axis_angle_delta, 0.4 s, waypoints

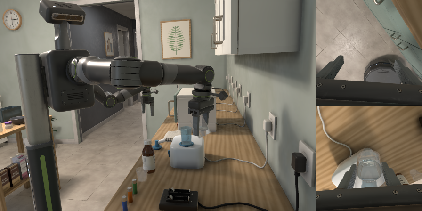R 379 -594 157, -2 6 -100, -96 -29 0, 53. L 641 234 49, 0 0 -100, 0 -100 0, 110. Camera -233 -1252 432, 54 82 -19, 83 -55 -5

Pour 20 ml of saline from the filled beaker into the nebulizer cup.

right position: 0.5 1.0 0.5; rotation: -0.93 -0.33 0.15 8.0; gripper: 4.9
left rotation: -0.72 -0.69 0.01 0.1
